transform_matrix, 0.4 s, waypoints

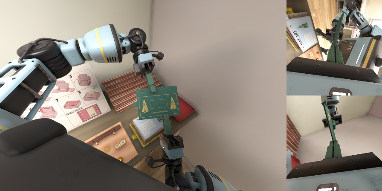R 404 21 199, 70 41 58, -51 -28 81, 2. L 462 95 261, -59 -57 -57, -51 -29 81, 2. Base. Head 22 47. Camera 200 30 515, 63 25 -73, 37 -93 0
right matrix: -0.500 -0.510 0.700 0.404 0.866 -0.280 0.414 0.021 -0.015 0.813 0.582 0.199; gripper: 0.002
left matrix: 0.627 -0.506 -0.592 0.462 -0.770 -0.289 -0.569 0.095 0.117 0.812 -0.571 0.261; gripper: 0.002
base: 0.000 0.000 0.000
head: 0.382 0.820

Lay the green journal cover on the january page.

right matrix: -0.498 -0.512 0.699 0.404 0.867 -0.279 0.414 0.021 -0.017 0.812 0.583 0.200; gripper: 0.000
left matrix: 0.630 -0.505 -0.590 0.462 -0.769 -0.294 -0.568 0.095 0.114 0.811 -0.573 0.261; gripper: 0.022
head: 0.380 0.820
